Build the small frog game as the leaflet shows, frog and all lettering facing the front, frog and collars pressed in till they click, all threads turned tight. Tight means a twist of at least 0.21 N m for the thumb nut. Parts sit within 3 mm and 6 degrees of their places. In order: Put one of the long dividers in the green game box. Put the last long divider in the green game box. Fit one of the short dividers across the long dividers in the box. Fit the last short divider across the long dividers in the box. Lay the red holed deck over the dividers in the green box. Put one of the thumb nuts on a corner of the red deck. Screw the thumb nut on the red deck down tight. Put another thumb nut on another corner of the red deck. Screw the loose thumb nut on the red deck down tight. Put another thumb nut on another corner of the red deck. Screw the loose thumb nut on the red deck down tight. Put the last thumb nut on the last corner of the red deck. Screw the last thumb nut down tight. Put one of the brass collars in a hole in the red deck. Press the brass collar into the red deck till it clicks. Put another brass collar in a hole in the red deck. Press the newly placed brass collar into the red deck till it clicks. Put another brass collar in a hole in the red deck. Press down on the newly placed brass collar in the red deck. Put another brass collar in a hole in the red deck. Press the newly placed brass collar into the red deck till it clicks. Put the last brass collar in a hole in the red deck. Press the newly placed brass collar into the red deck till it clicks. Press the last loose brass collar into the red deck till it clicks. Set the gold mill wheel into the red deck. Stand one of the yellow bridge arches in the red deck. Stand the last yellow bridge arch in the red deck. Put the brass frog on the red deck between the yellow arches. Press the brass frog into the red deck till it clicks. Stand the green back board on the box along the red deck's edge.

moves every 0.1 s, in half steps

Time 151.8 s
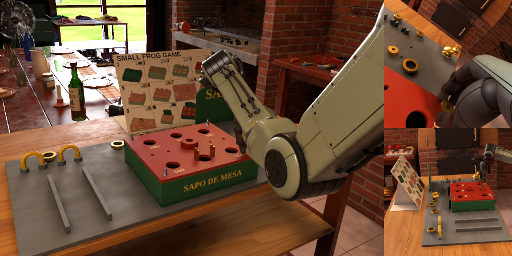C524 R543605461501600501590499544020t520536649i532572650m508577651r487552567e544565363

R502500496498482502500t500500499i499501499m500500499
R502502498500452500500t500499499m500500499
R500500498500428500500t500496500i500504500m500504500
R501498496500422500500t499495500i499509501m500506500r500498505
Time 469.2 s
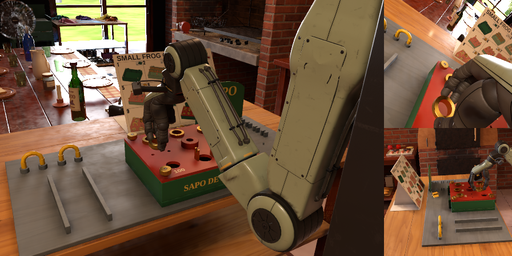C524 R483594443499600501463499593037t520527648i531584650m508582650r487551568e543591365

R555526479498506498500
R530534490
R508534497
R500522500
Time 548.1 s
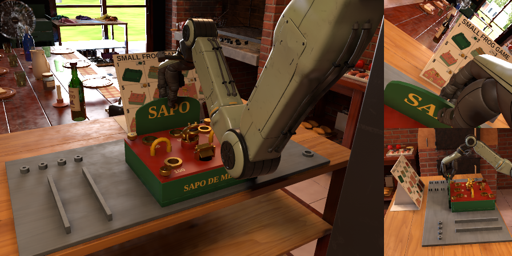C524 R484586497495600508455491589006t519542649i532566651m508568650r486551567e531580401

Rt500492500i499511500m500508500r500498506
R500498500t501500500i499503499m500501500r500497508
R500484500t500500499i500502500m500502500r500497508
R500464500t500498500i500503500m500504500r500499506
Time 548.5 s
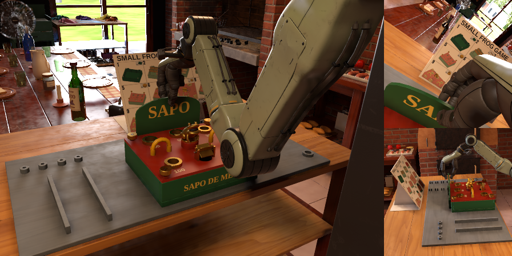C524 R484584497495600508455491589014t520539648i531572650m508572650r486548576e531579402

R500446500t500493500i500508500m500509500r500500504
R500436500t500490501i500510500m500510500r500501503
R505430489500498500500t500489500i500511500m500510500
R515430476504494502500t500489500i500511500m500510500r500500501
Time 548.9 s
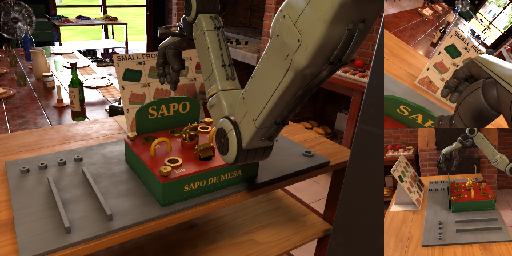C524 R485569496494599509454490588038t519527649i531584650m508585650r486549580e529576408

R528452455509486509500t500489500i500511500m500511500
R541480435512478514500t500489500i500511500m500511500
R548496422516474516500t500489500i500511500m500511500
R551500416518474516500m500507500
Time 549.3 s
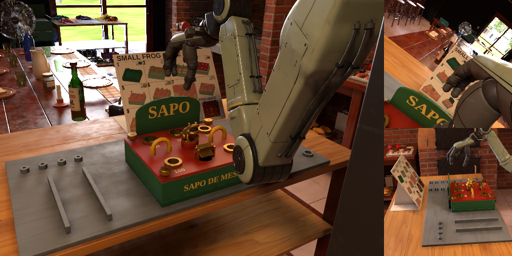C524 R494564481482597519443474578066t519514649i531599650m508599650r486548580e537582399

R551502414516474516500
R551504414516472516500
R551504416516472516500
R553504416516474518500
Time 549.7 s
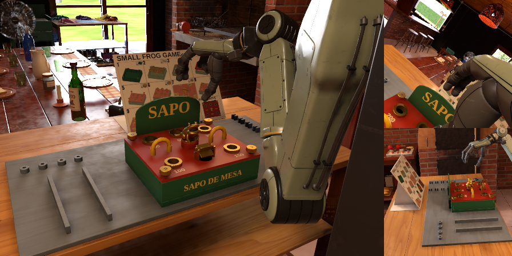C524 R504564463466590527433457560070t519512649i531601650m508601650r486548580e547589378

R551502418516474518500
R548504423514474516500
R536516440511478511500
R523528459507486509500
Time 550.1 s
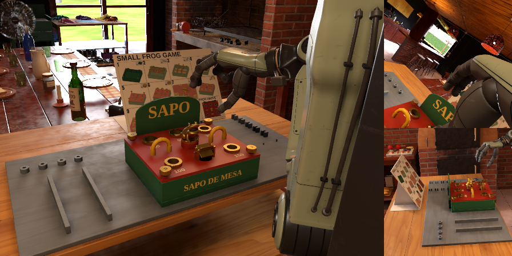C524 R513566448452582530429443542070t519511649i531601650m508601650r486548580e549591360

R513536477501492504500
R507536491
R502522498
R500508500
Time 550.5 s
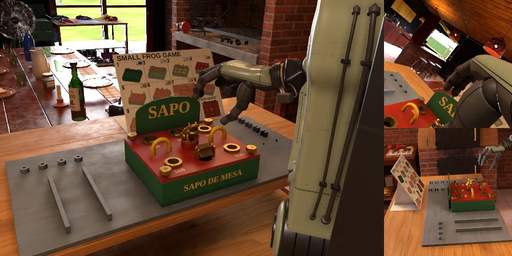C524 R514572446450582529429442541070t519511649i531601650m508601650r486548580e547591354

R500502500
hold
hold
hold
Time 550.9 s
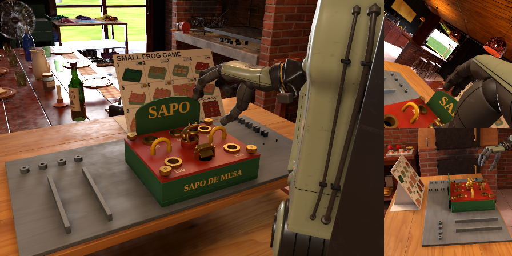C524 R514572446450582528429443541070t519511649i531601650m508601650r486548580e547591354

hold
hold
hold
hold
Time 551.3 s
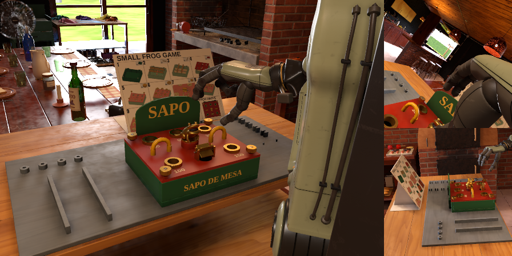C524 R514572446450582528429443541070t519511649i531601650m508601650r486548580e547591354

done
